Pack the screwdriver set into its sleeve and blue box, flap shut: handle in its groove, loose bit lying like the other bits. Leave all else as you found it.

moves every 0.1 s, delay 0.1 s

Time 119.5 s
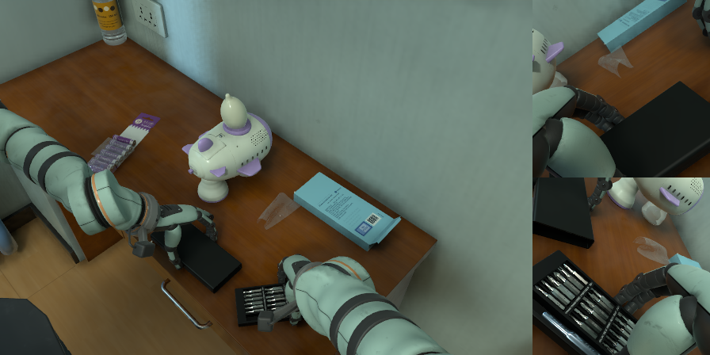C547 R513669337490599499489500599055t513503605i520571606m506571605e531581258 L473668360520597483433500426060t513496605i518424605m504423605e388626394

R494498494500514500500
R495498495500515500500
R496498496500515500500
R496498496501515500500
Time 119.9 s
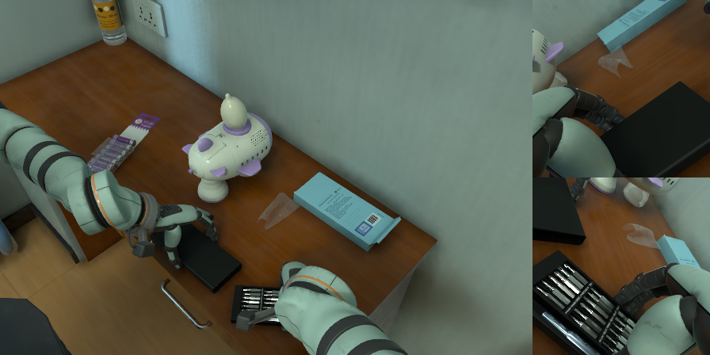C547 R511669335490599500510501599055t513503605i520571606m506571605e532586251 L473669360520597483433500426060t513496605i518424605m504423605e388626394

R495498495501515500500
R495498495500515500500
R495498496500515500500
R495498496500515499500
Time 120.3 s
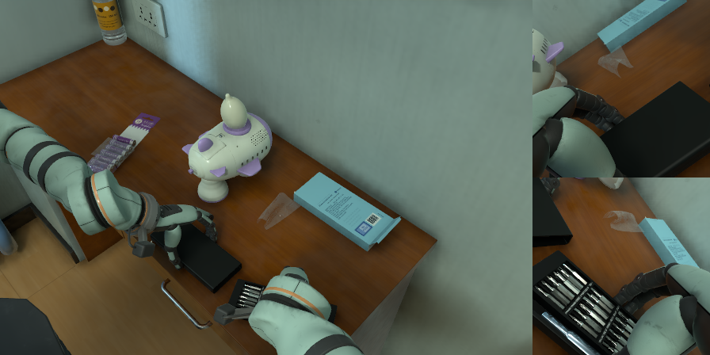C547 R510668334490599503533500594055t513503605i520571606m506571605e531594246 L473669360520597483433500426060t513496605i518424605m504423605e388626394

R495498495500515499500
R495498495500514500500e498508502
R495498496500514500500e498507504
R496498496500514500500
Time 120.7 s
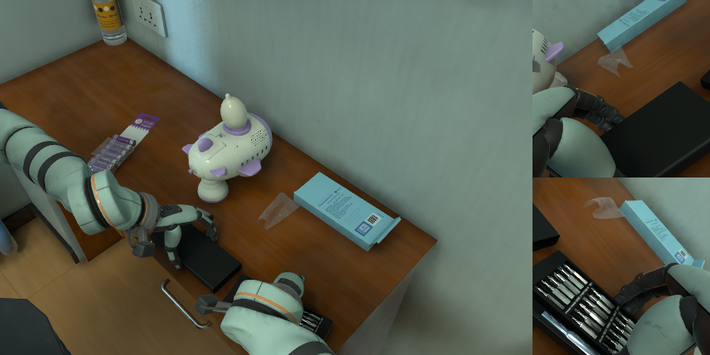C547 R508668332491599505553500585055t513503605i520571606m506571605e530599246 L473669360520597483433500426060t513496605i518424605m504423605e388626394

R495498496500513500500
R493498499500509499500
R493498502500505499500
R495498502
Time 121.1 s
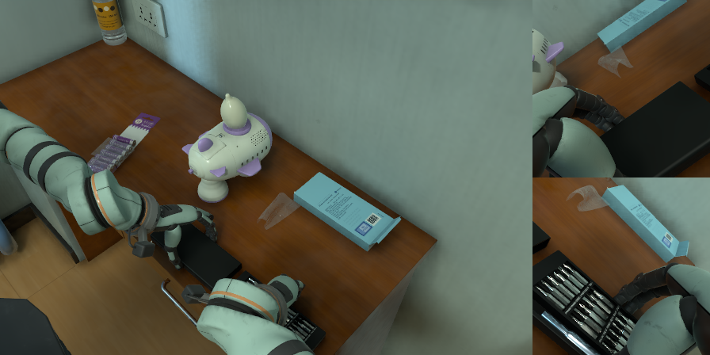C547 R506668331493600507567500575055t513503605i520571606m506571605e529603247 L473669360520597483433500426060t513496605i518424605m504423605e388626394

R498499501500501500500
hold
R499498499
hold
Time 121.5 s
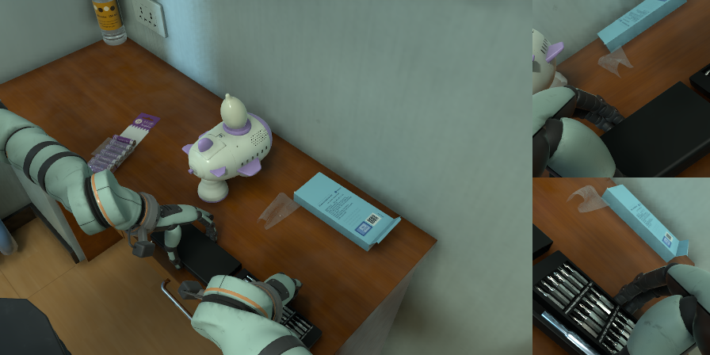C547 R505668332493600507568500573055t513503605i520571606m506571605e528604249 L473669360520597483433500426060t513496605i518424605m504423605e388626394

R499498500
R499499501500499501500
R499499501
R499499501500499501500
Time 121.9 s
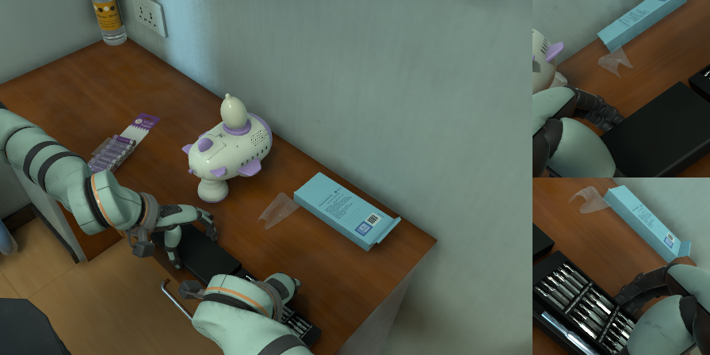C547 R505668332492599507567500574055t513503605i520571606m506571605e528604249 L473669360520597483433500426060t513496605i518424605m504423605e388626394

R498499501500499501500
R498499501
R499499501500500501500
R499498500
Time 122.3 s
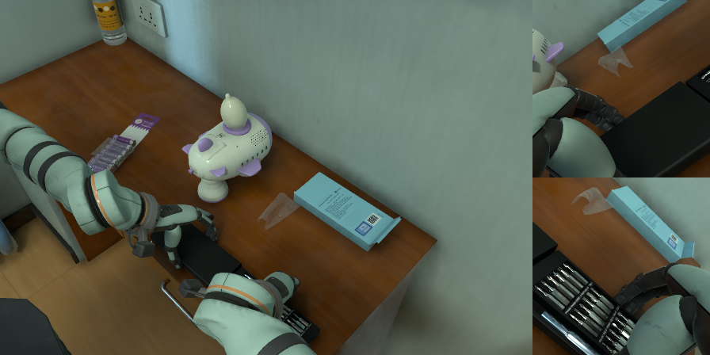C547 R504669333491599507567501575055t513503605i520571606m506571605e528604249 L473669360520597483433500426060t513496605i518424605m504423605e388626394

hold
hold
hold
R500499500
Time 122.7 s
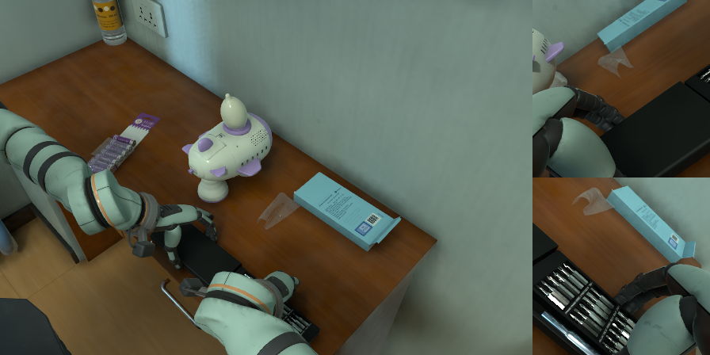C547 R504668333490599507567502575055t513503605i520571606m506571605e528604250 L473669360520597483433500426060t513496605i518424605m504423605e388626394

hold
R498498501
R496498502
R496498502
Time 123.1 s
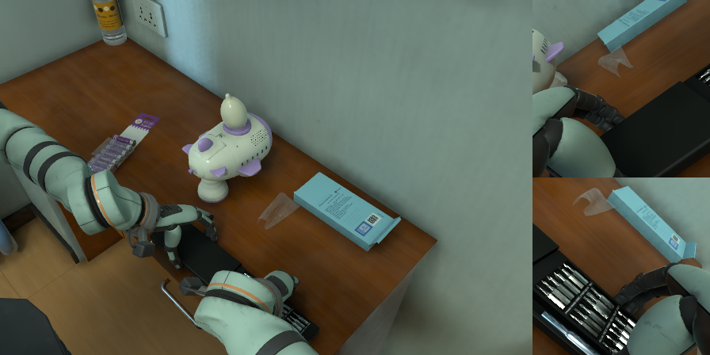C547 R504669334490599507567502575055t513503605i520571606m506571605e528604250 L473669360520597483433500426060t513496605i518424605m504423605e388626394

R496498502
R496498503
R495498503
R495498503
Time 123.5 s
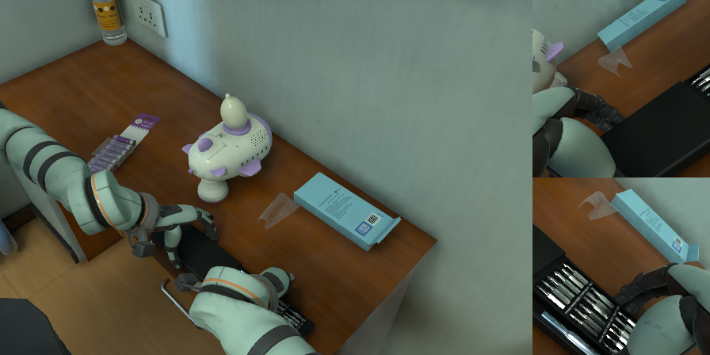C547 R502669335490599507567502575055t513503605i520571606m506571605e527605252 L473669360520597483433500426060t513496605i518424605m504423605e388626394

R496498502
hold
hold
hold
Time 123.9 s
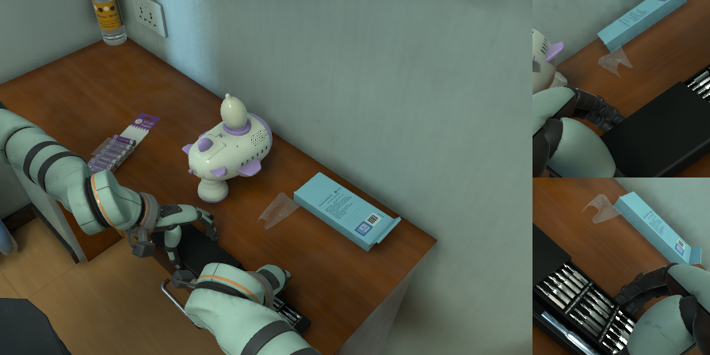C547 R501669336490599507567502575055t513503605i520571606m506571605e527605253 L473669360520597483433500426060t513496605i518424605m504423605e388626394

R495498504
R489498508
R486498510e494502517
R485498512
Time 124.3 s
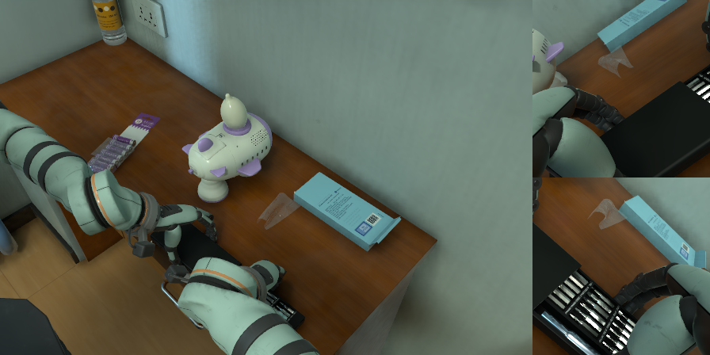C547 R498669339490599506567502575055t513503605i520571606m506571605e526606256 L473669360520597483433500426060t513496605i518424605m504424605e388626394

R486498511500501499500
R488499508t500511500i500495499m499495499
R493499504t500504500i500498500m500498500
Rt500499500i500501500m500501500
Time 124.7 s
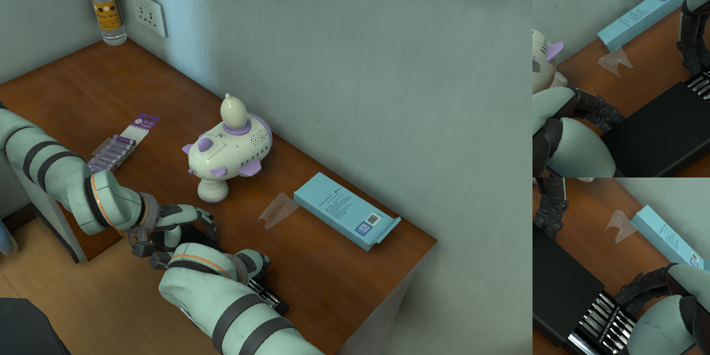C547 R493669343491599506567501574056t513503605i520571605m505571605e523608262 L473669360520597483433500426060t513496605i518424605m504424605e388626394

Rt500499500i500501500
R500498499t500498500i500502500m500502500
Rt500498500i500503500m500503500
Rt500494500i500508500m500508500
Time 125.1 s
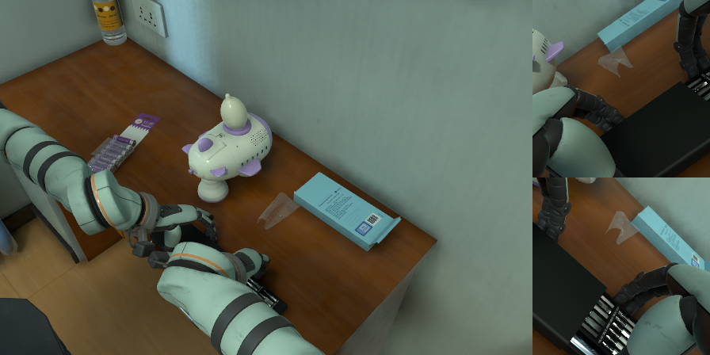C547 R493669343491599506567501574059t513500605i520572605m505572605e523608263 L473669360520597483433500426060t513496605i518424605m504423605e388626394

Rt500494500i500509500m500510500
Rt500496500i500507500
Rt500501500i500504500
R500499499t500502500
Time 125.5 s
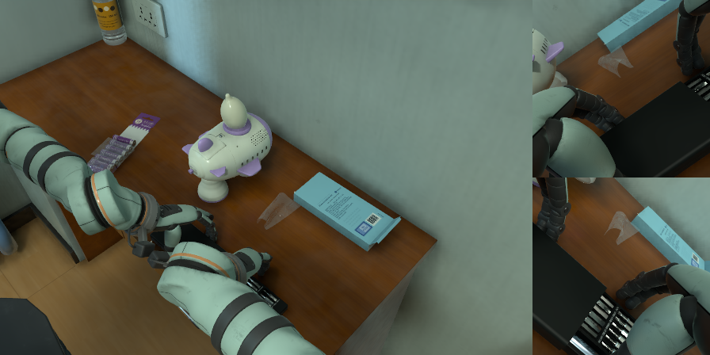C547 R493669343491599506567501574075t513494605i520582606m505582605e523608263 L473669360520597483433500426060t513496605i518424605m504424605e388626394

R504498494502500499500t500501500
R510497488506501499500
R517496481510501498500
R523496474512502497500e510500458
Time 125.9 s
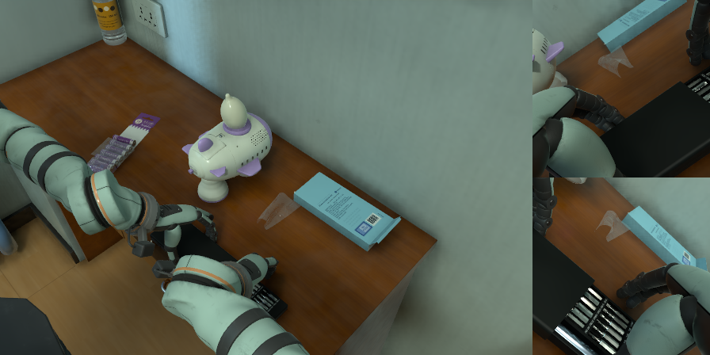C547 R495668341492599511568498574075t513496605i520583606m505583605e524609259 L473669360520596483433500426060t513497605i518424605m504424605e388626394

R527495470514503496500e508498452
R527495472514502496500e504498452
R526496483511501497500e502497465
R525498497508501498500e501496483
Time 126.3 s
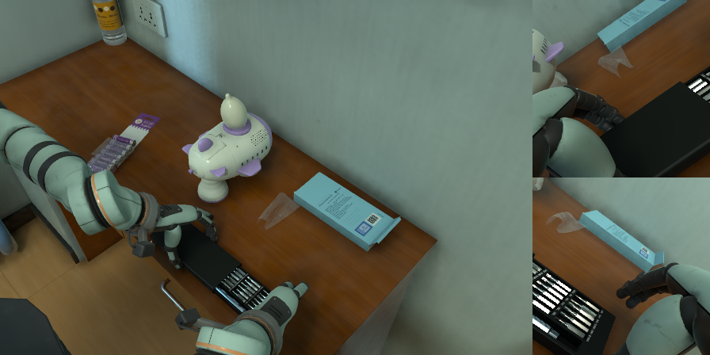C547 R508666329498595532569478569075t513495605i520583606m505583605e527608238 L473668360520597483433500426060t513496605i518424605m504423605e388626394

R521498511505501499500e501497501
R514498519e501498513
R501499519
R490498515
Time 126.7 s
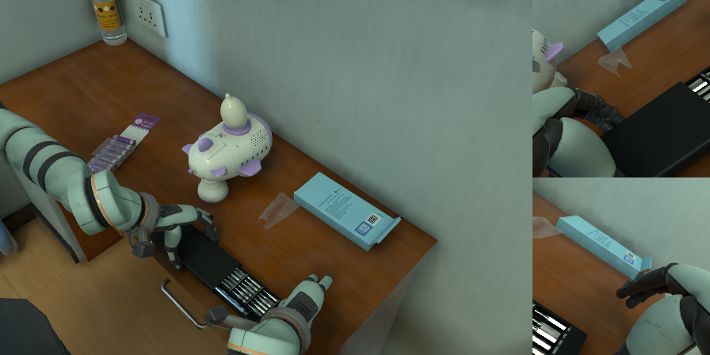C547 R516666335500593537569473567075t513495605i520583606m505583605e528607237 L473669360520597483433500426060t513497605i518424605m504424605e388626394

R485498513
R484498512
R484499512
R484499512e496506518
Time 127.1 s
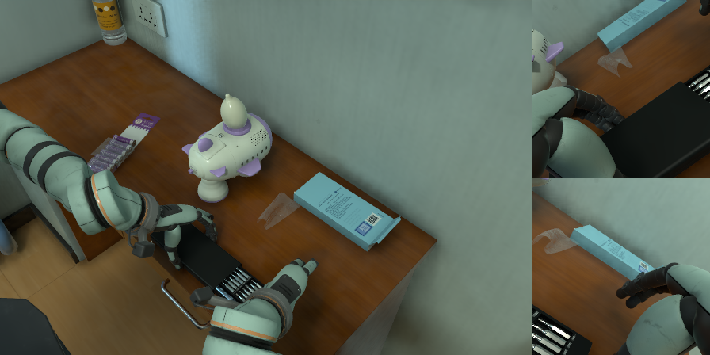C547 R510666341500593537569473567075t512495605i520583606m505583605e526610243 L473669360520597483433500426060t513497605i518424605m504424605e388626394

R484498513
R485498513
R485498512
R485498511
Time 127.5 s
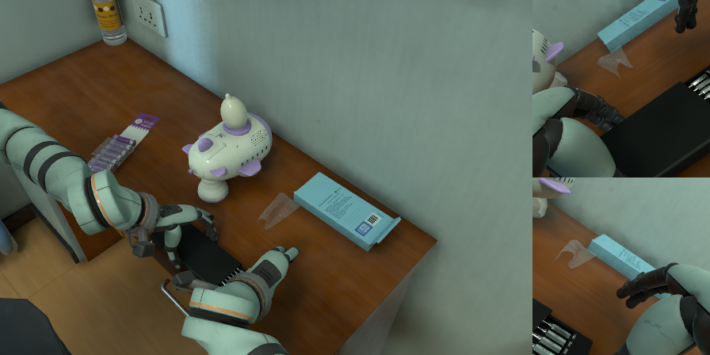C547 R503666347500593537570473567075t512495605i520583606m505583605e524614251 L473669360520597483433500426060t513497605i518424605m504424605e388626394

R486498510
R488499509e494502513
R491499507
R494498504
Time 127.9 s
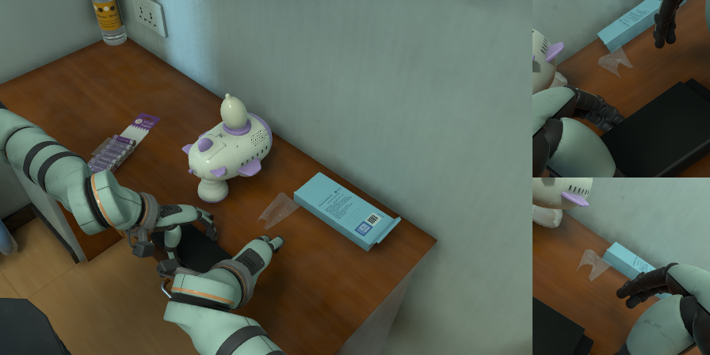C547 R498666351500593537569473567075t512496605i520583606m505583605e521616257 L473669360520597483433500426060t513497605i518424605m504424605e388626394

hold
R499499500
hold
Rt502500500
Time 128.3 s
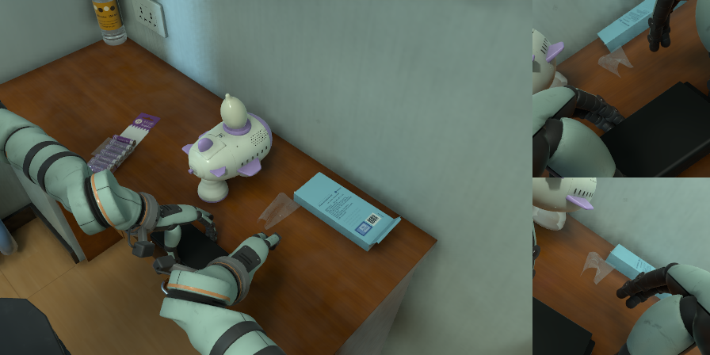C547 R497666352500593537569473567075t511496605i520583606m505583605e520617258 L473669360520597483433500426060t513497605i518424605m504424605e388626394

Lt500488500i500507501m500504500
Lt500496500i500502500m500502500
Rt503500500 Lt500501500i500499500m500499500
Lt500501500i500499500m500499500
Lt500502500i500498500m500498500
Lt500502500i500497500m500497500
Lt501506500i500495500m500493500
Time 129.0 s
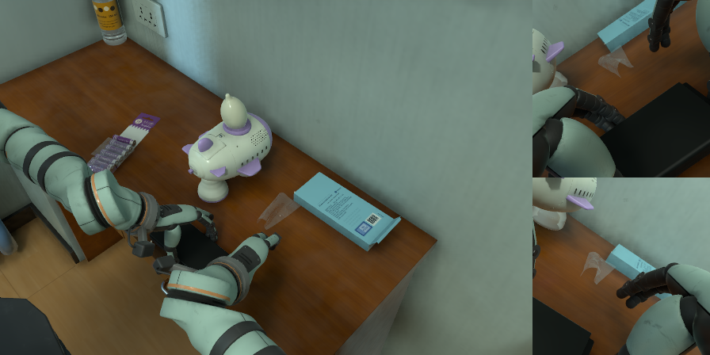C547 R497666352500593537569473567075t513496604i520583606m505583605e520617258 L473669360520597483433500426065t512499604i518422605m504422605e388626394

Lt500507500i500493500m500490500
Lt500506500m500490500
Lm500492500
R499497499t501497500i500502500m500503500 L499497499t500502500i500498500m499494500
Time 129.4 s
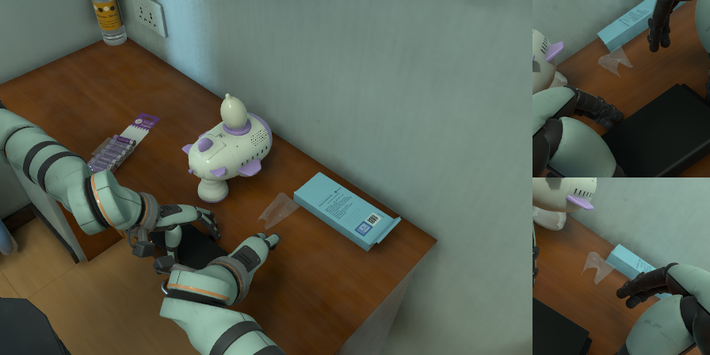C547 R497666352500593537569473567075t514496605i520583606m505583605e520617258 L473669360520596483433500426081t512507604i518414605m504412605e388626394

R500494499t500496500 L499492499t500504499i500497499m499494500
R501490499 L500485500i500497499m500499500
R500483497 L503473501m500502500
R498478494499499500500t499500500 L509465502m500504500e517487508
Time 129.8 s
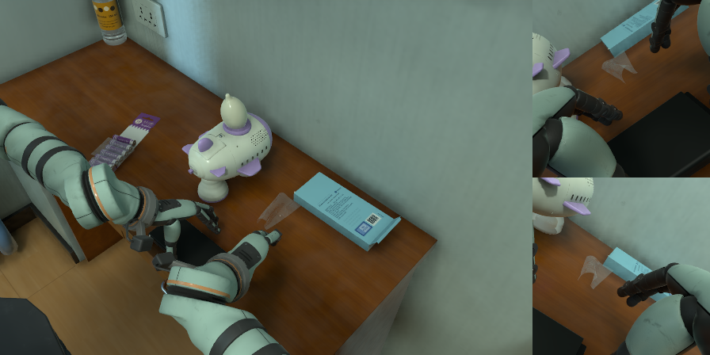C547 R497663352500593537569473567081t514492604i521585606m505585605e520616258 L473664360520596482433500426081t512510603i518413605m503407605e388625394

R492476489498495501500t499501500e510483496 L524472507e527486507
R486479483497492502500e511481493 L538483512
R480487479496490503500 L545491514500501501500
R476494478495489504500 L547495515
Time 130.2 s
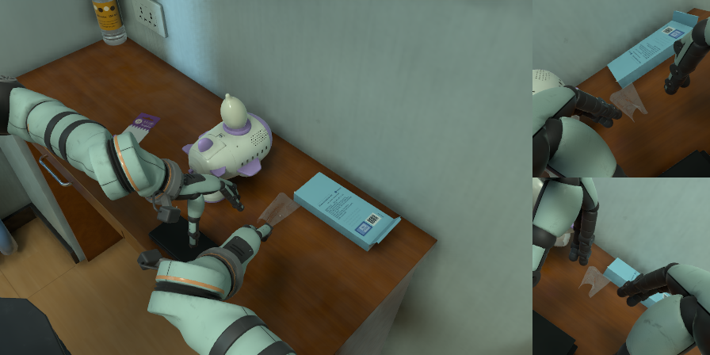C547 R492654346495594534564477573080t513493604i521585606m505586605e524610256 L486654364519597482433500426081t512511603i518412605m503410605e398620397

R472497482494490505500 L547497515
R471498491493492505500e500494510 L546498516
R475499509493499505500e494497527 L546498516501501499500
R480498526494505504500e487502540 L547498516
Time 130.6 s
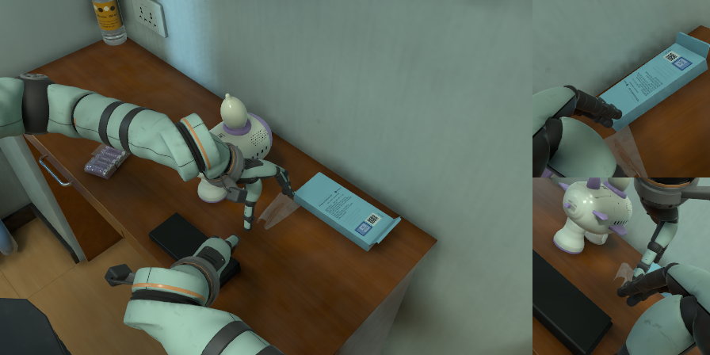C547 R481654341485596524556488582080t513493604i521585606m505586605e525607255 L507654371517597482432499427081t512511603i518412605m503410605e413617393

R482498533494508504500e482503542 L546498517
R484500532495509504500e480503539 L545499516500501499500
R487505524497507502500 L541503513
R491512515498504501500 L533509511
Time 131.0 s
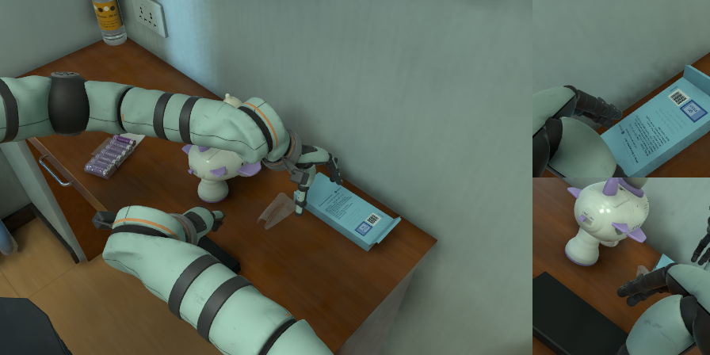C547 R473655355481597518565498576080t513493604i520585606m505586605e518608273 L528654378517597481431498428081t512511603i518412605m503410605e429612387

R496512507 L519512506
R499509501 L507513502
R499504499 L501507500
L499501500501500499500
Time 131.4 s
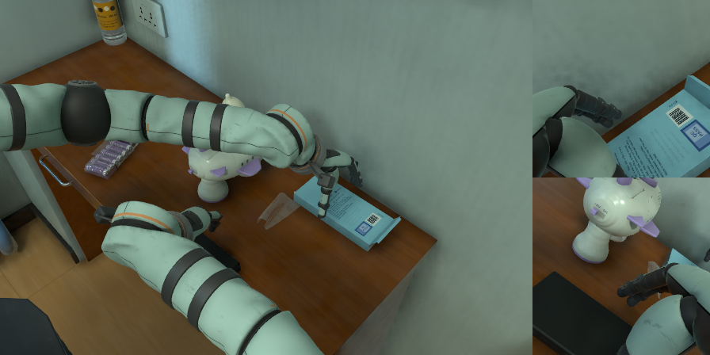C547 R472660358481597517567500574080t513493604i520585606m505586605e514612277 L536659381517597481431499428081t512511603i518412605m503410605e437611380

hold
R500498499500501500500
hold
hold
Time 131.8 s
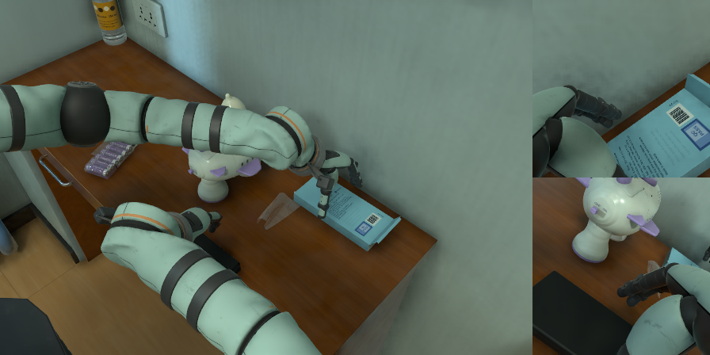C547 R472660358481597517568500574080t513493604i520585606m505586605e514612277 L536660381518597482431499428081t512511603i518412605m503410605e437611380

R500504503 L501503501
R501509506500499501500 L503508503500500499500
R502512505 L503511502
R501514503501499500500 L501512501
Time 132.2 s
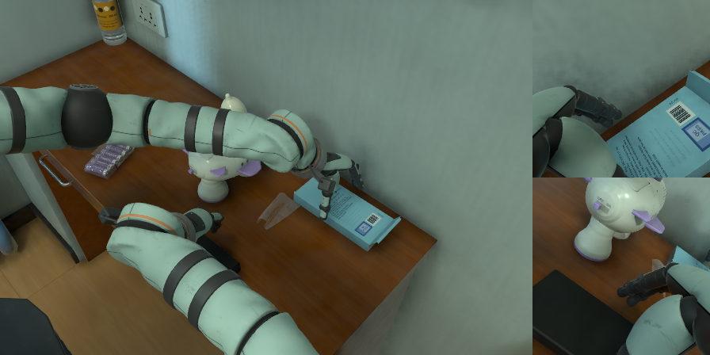C547 R473663360480597517567500574080t513493604i520585606m505586605e513613277 L537662382519597482431500428081t512511603i518412605m503410605e438612379

R500512501 L500511500
R499509500 L499509499
R499505499 L498504499
L499500499
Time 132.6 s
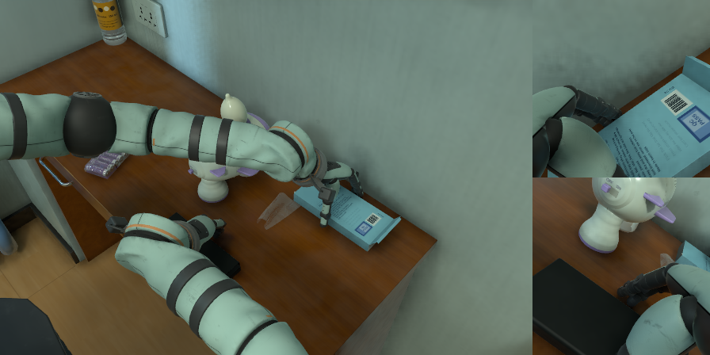C547 R473668361480596518567500575080t513493604i520585606m505586605e512616277 L537668382519597482431500428081t512511603i518412605m503410605e438614377

hold
Rt500504501i499499500m500497500 L499498499t500497501i500503501m500503500
Rt500507501i499497500m500495500 Lt500495501i500505501m500506500
Rt500506500i500497500m500495500 Li500505500
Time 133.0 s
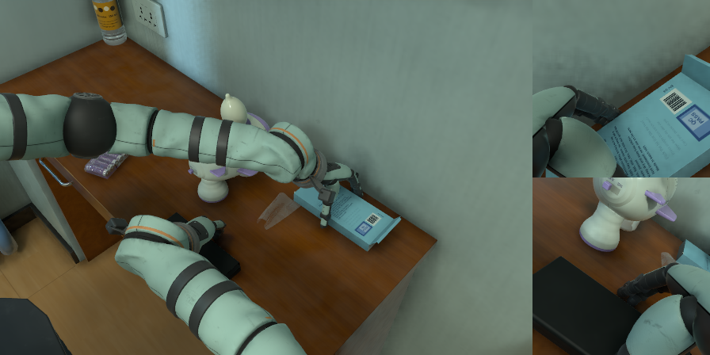C547 R473669360480596518567500575077t513495604i520584606m505584605e512616277 L537668382519597482431500428081t512510603i518413605m503412605e438614377

Ri500497500m500495500 Lt500495501i500503500m500506500
Rt500503500i500497500m500495500 Lt500499500i500495498m500506500
Rt500505500i500497500m500495500 Lm500506500
Ri500497500m500495500 Lm500505500
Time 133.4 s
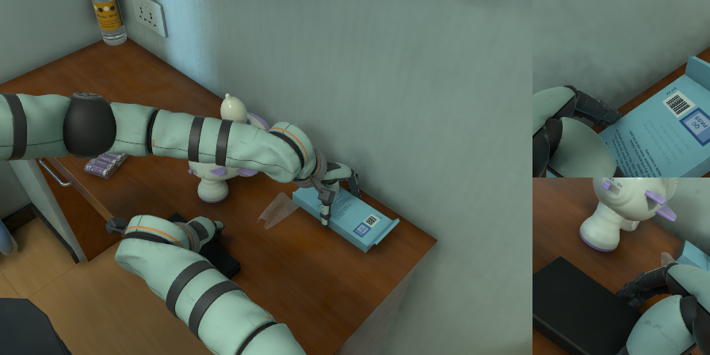C547 R473668360480596518567500575066t513501605i520580606m505578605e512616277 L537668382519597482431500428076t512507604i518418606m503419605e438614377

Rt500504500i500497500m500501500 Li500496499m500505501
Rt500499500i500497500m500501500 Lt500494501i500499499m500501500
Rt499500500i500502500m500499500 Lt500488502i500503501m500502500
Rt500506500i500499500m500496500 Lt500483502i500507502m500504500
